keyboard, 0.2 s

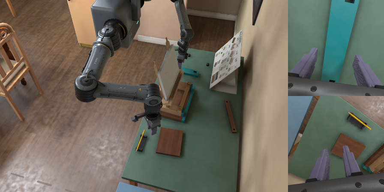R 16 1132 751, 0 100 0, -44 0 90, 30. L 264 1390 1539, 0 100 0, 37 0 93, 76. Base. Camera 1464, -2 75 66, 100 2 0

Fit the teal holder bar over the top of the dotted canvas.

L> f18 q1
